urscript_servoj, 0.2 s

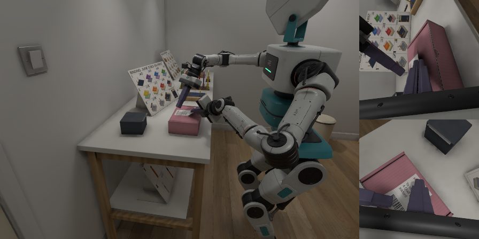R joints 84 27 -82 94 -107 68 25, 565 -8 914, 36 34 -87, 69 -73 0, 0. L joints 44 50 -65 124 -143 32 -38, 482 12 895, 55 -73 -41, -59 2 -81, 0. Torso joints 312. Base. Camera 407 957 1289, 14 -89 -42, -99 -16 1
servoj([1.4737, 0.4665, -1.4363, 1.6413, -1.8679, 1.1900, 0.4414]) # right
rq_move(255) # right
servoj([0.7593, 0.8698, -1.1326, 2.1618, -2.4979, 0.5596, -0.6572]) # left
rq_move(255) # left
set_torso([0.312])
set_base([0.000, 0.000, 0.0000])

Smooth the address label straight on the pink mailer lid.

servoj([1.4740, 0.4690, -1.4355, 1.6442, -1.8692, 1.1888, 0.4419]) # right
servoj([0.7616, 0.8708, -1.1335, 2.1621, -2.4942, 0.5595, -0.6585]) # left
